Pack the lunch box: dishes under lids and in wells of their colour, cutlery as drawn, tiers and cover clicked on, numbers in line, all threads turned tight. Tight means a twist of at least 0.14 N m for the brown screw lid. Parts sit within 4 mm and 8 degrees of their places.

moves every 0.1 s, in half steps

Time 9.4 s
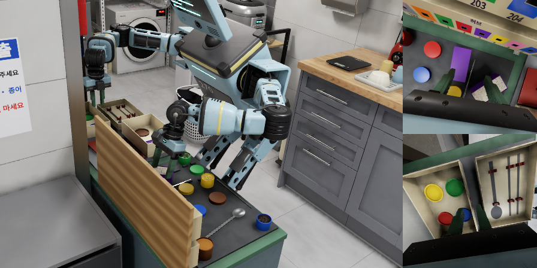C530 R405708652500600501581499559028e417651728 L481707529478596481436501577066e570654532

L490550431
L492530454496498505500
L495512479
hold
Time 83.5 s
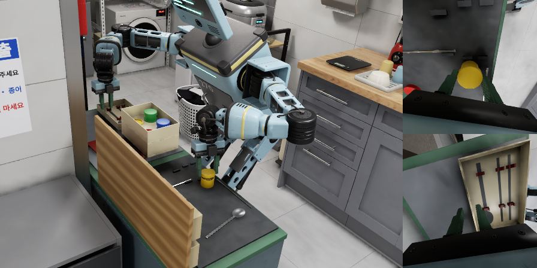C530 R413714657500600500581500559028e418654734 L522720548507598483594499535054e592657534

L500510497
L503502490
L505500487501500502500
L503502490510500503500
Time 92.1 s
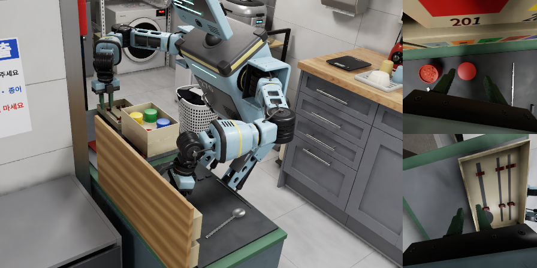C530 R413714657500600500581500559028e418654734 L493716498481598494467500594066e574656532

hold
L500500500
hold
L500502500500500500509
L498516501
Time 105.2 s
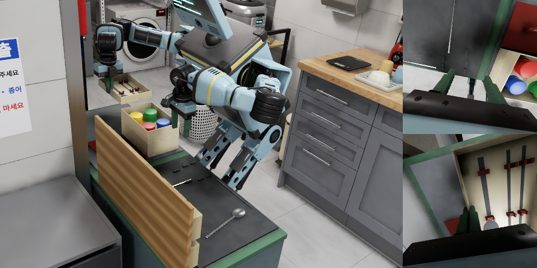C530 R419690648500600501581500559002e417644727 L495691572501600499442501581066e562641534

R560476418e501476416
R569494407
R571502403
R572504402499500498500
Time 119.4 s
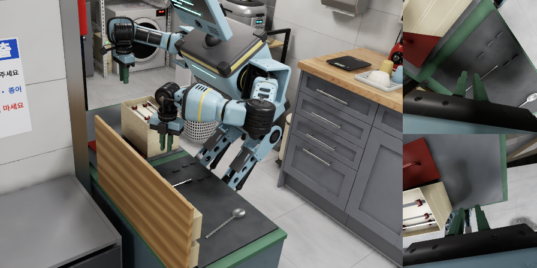C530 R432683661500600500441500581024e418647735 L484705557500600500590500457015e556651534

L517562397498576501500
L516558405498570501500
L512542427498554501500
L509528454499536498500
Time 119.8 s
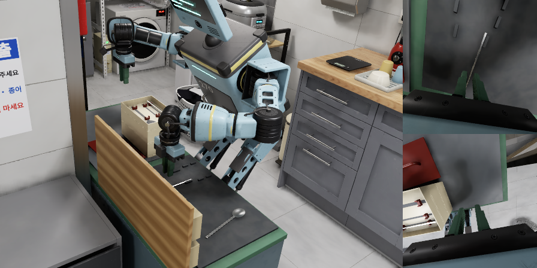C530 R432683661500600501441500581024e418647735 L487716539500600500562500422015e564656533

L504512478499518498500
L500504493
hold
hold
L500514503500500500507
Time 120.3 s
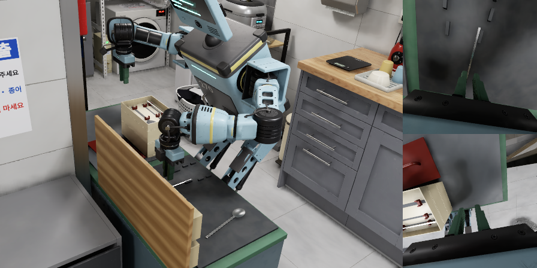C530 R432683661500600501441500581024e418647735 L487717537501600500558499419015e564657533

L500532503
L500550500
L500558500e498516501
L500546500
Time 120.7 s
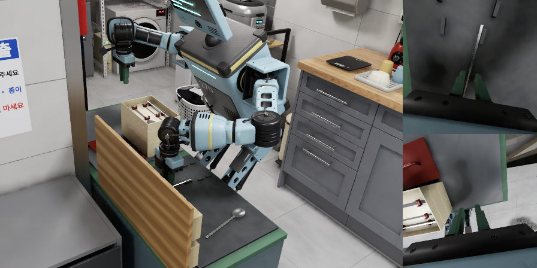C530 R432683661500600501441500581024e418647735 L487726537501600500558499419022e563661533

L499526498
hold
L498502501
hold
hold
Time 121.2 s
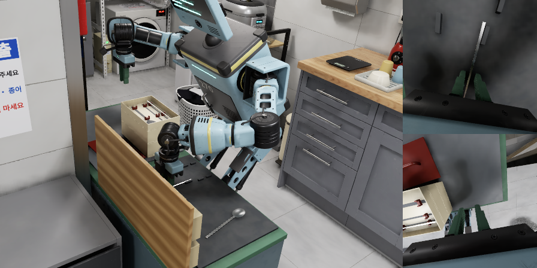C530 R432683661500600501441500581024e418647735 L487730537501600500558499419022e563662533

L500500500500500500478
hold
hold
hold
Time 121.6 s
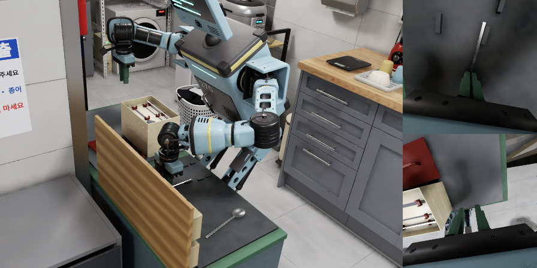C530 R432683661500600501441500581024e418647735 L487730537501600500558499419003e563662533

L501492502
L500476503
L494452516
L491430536
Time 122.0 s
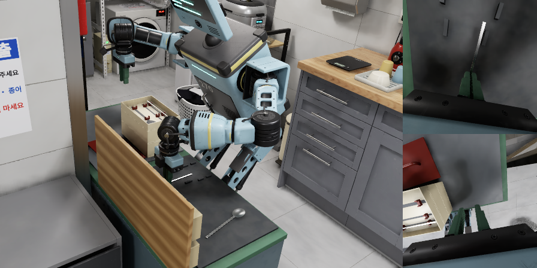C530 R432683661500600501441500581024e418647735 L486723540501600500559499419003e563660533

L487418558
L481416577500498500500e473460504
L479418588502488499500
L477418592502474499500
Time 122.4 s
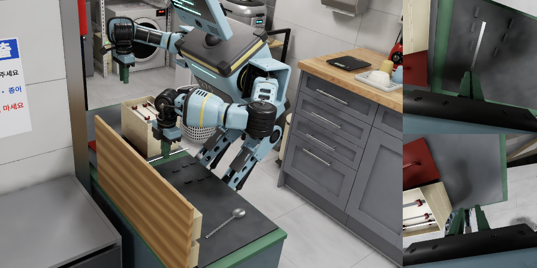C530 R432683661500600501441500581024e418646735 L483705556501600500564499423003e558652534

L477420592502458499500
L477420592500444500500
L478430597500432500500e441452525
L477446602500424500500e439454529
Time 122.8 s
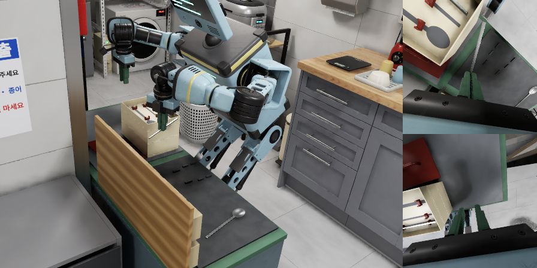C530 R432683661500600501441499581024e418646735 L478689577500600499590499457003e546643538

L475468609502418499500e433450538
L472486613502414499500e431450544
L472498613500412500500
L472508616500410500500
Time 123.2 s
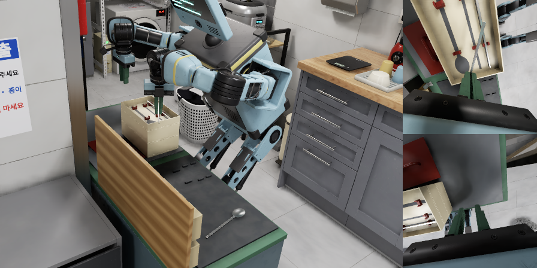C530 R432683661500600501441500581024e418646735 L473686601501600499598499518003e531634547

L474516605500418500500
L479524584501434502500e444486549
L488526555501456502500
L494522526503478500500
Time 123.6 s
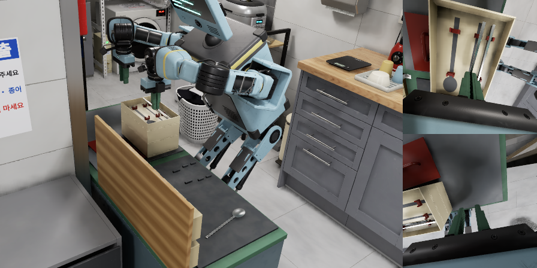C530 R432683661500600501441500581024e418646735 L469691617501600499582500557003e519631557

L499514508502492499500
L498506501500498500500
hold
hold
hold
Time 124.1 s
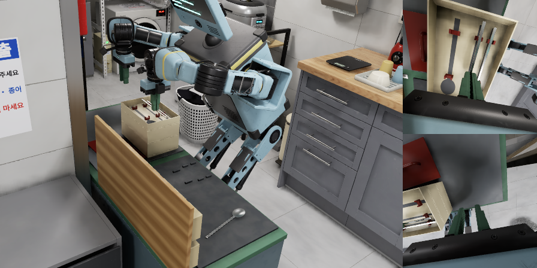C530 R432683661500600501441500581024e418646735 L469692617501600499581500558003e518632558

L500502497
L500506497
L499510498
L500510500
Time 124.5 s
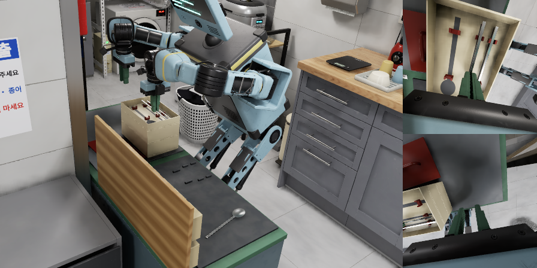C530 R432683661500600501441500581024e418646735 L469694617501600499581500558003e518632558

L500510500
L500512500
L500512500
hold
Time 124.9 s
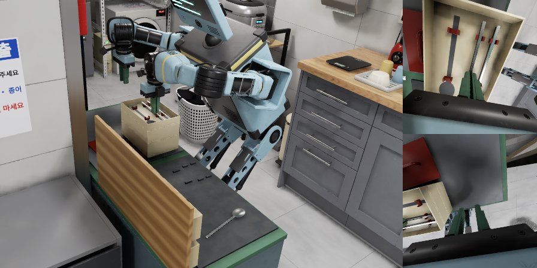C530 R432683661500600501441500581024e418646735 L469696617501600499581500558003e517634558

hold
L500500500
hold
hold
hold
L500500500500500500512
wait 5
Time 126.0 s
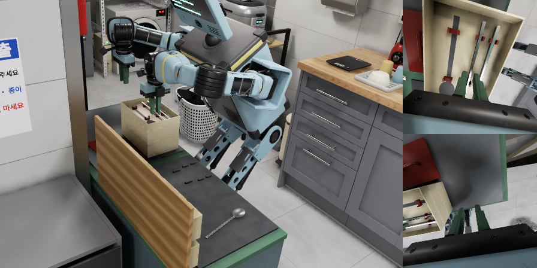C530 R432683661500600501441500581024e418646735 L469696617501600499581500558015e517634558

L504488495
L508476487
L520466466
L534464441
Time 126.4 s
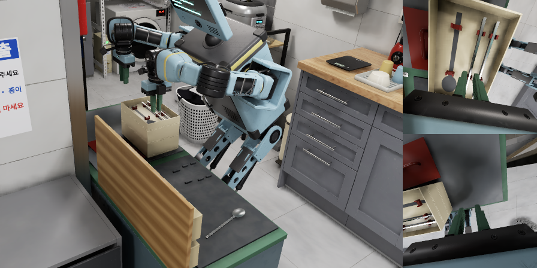C530 R432683661500600501441500581024e418646735 L471691614501600499581500558015e521632555

L547472418e578492447
L556486403e591502442
L562500397500494500500e600512444
L562512397500486500500e605522447
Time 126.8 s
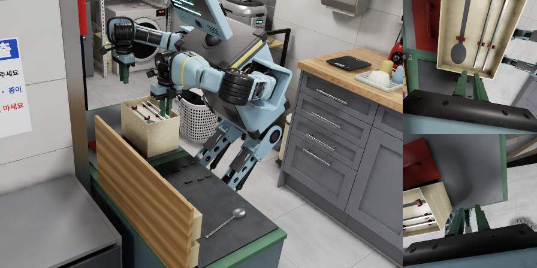C530 R432683661500600500441500581024e418646735 L482688594500600500580500559015e540632543

L558522399499474498500e602524457
L558530399499460498500e600530465
L558532399499450498500e599530474
L558532399500444500500e602530481
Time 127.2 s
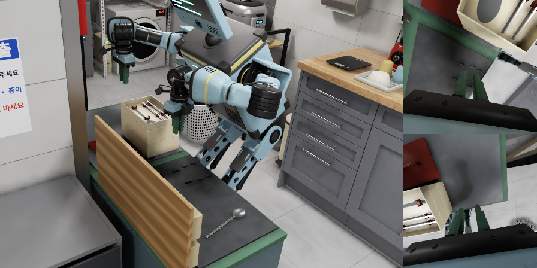C530 R432683661500600500441500581024e418646735 L494693572501600500562500579015e562639535

L558532399500442500500e598528489
L558532399499442498500
L558532399499444498500
L558532399500444500500
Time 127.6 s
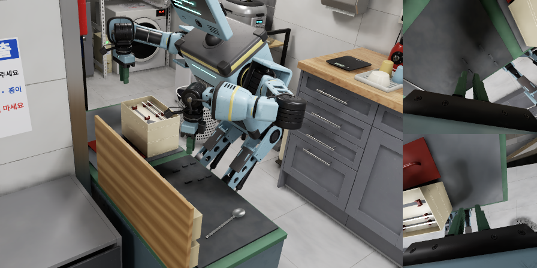C530 R432683661500600500441500581024e418646735 L507700550501600500523500597015e582645533

L558532399500442500500
L558532399499442498500
L558532399499444498500
L557532398498444501500
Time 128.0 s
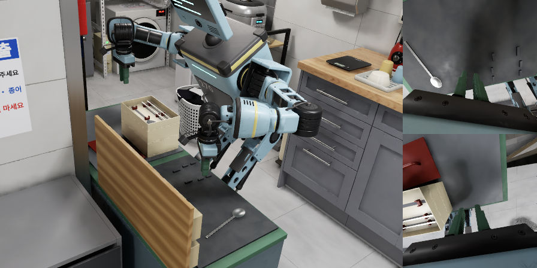C530 R432683661500600501441500581024e418646735 L518706532501600501486500599015e596651536

L557532398498442501500
L558532399499442498500e527508507
L556530403499446498500e519504506
L551526412498452501500e512506504
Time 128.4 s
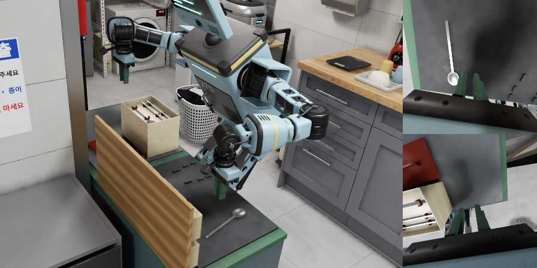C530 R432683661500600500441500581024e418646735 L531714507501600501442500582015e602654537

L538520433498464501500e506506501
L524512458500476500500
L510506480500488500500
hold
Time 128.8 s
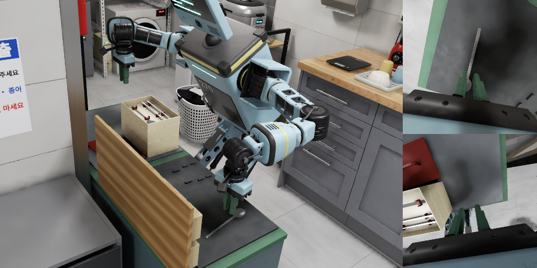C530 R432683661500600501441500581024e418646735 L537717497501600501427500569015e602655538

hold
hold
L506514508499500498507
L513532515
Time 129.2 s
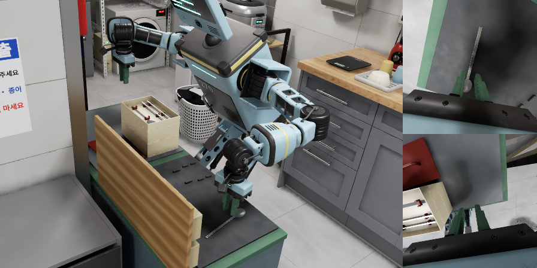C530 R432683661500600501441500581024e418646735 L538719498501600500427501568022e603655538

L520550520
L518558522498500501500
L513548515
L505528507
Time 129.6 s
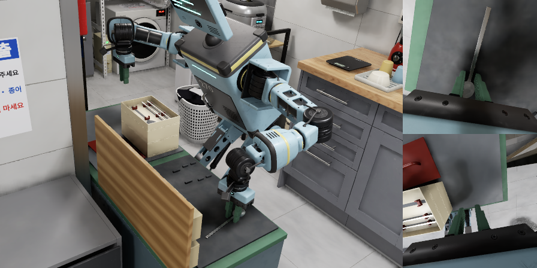C530 R432683661500600501441500581024e418646735 L541729501501600499427501568022e607657539

hold
L500506500
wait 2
L494494495
L489484488
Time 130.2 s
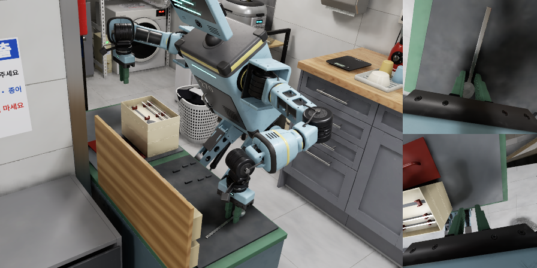C530 R432683661500600501441500581024e418646735 L541729501501600500427501568022e606657539

L480488480
L478502476
L484512484
L493514493
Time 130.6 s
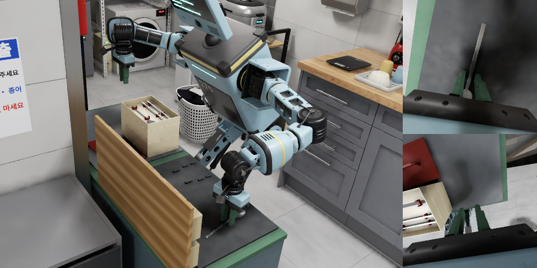C530 R432683661500600501441500581024e418646735 L537730497501600500427501568022e601657537

L499510498
hold
hold
L500504500502500499478
hold
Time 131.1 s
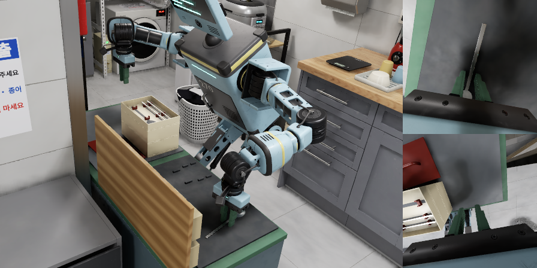C530 R432683661500600501441500581024e418646735 L537730497501600500427501568022e601657537

hold
hold
L498502501
L494492509
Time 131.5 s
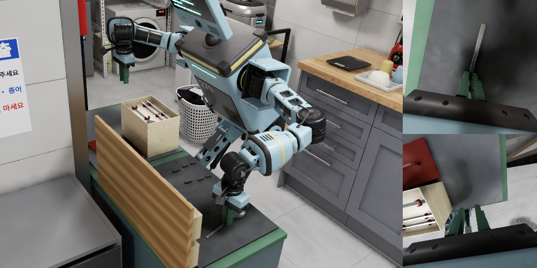C530 R432683661500600501441500581024e418646735 L537730497501600500427501568007e601657537

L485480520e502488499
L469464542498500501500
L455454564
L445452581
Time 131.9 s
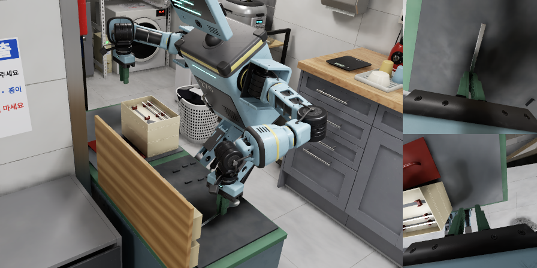C530 R432683661500600501441500581024e418646735 L531723506501600499427501568007e601655537

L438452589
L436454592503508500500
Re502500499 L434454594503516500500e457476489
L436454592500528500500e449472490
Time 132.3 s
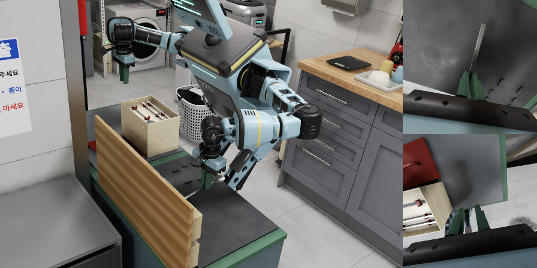C530 R432683661500600501441499581024e418646735 L518713525501600500431501572007e594652535

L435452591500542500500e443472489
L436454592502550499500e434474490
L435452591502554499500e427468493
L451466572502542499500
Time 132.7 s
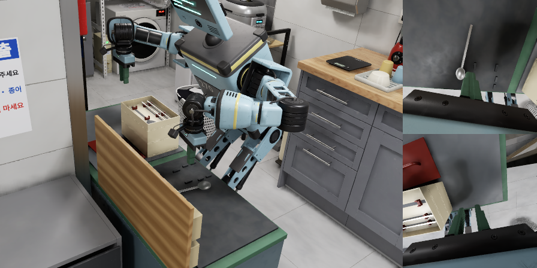C530 R432683661500600501441500581024e418647735 L504703545501600499460501592000e580646533

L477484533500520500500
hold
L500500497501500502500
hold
